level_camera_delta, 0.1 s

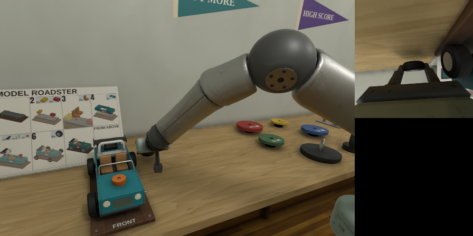R -103 364 710, -30 60 74, -93 0 -37, 54. Base. Camera 1250, 1 31 95, 100 -3 0

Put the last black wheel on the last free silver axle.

R508481482486518494490 B500500500
